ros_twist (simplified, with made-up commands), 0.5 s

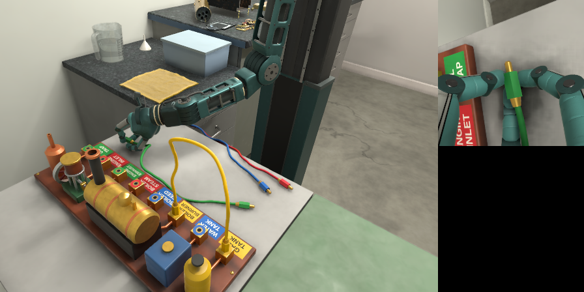R 452 -233 19, 27 -55 -79, -66 49 -57, 11, tips 0 -15 150, 13 8 149, -10 6 150. Base. Camera 806 468 581, -59 -53 -61, -69 72 5

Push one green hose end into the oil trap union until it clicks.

twist: {linear: {x: -0.001, y: 0.000, z: -0.009}, angular: {x: -0.02, y: 0.02, z: 0.00}}
gripper: {position: 0.000}
thumb: {thumb_x: -0.004, thumb_y: 0.006, thumb_z: -0.004}
index: {index_x: 0.009, index_y: 0.015, index_z: 0.023}
middle: {middle_x: 0.023, middle_y: -0.029, middle_z: -0.026}
cmd_vel: {linear: {x: 0.000, y: 0.000}, angular: {z: 0.000}}
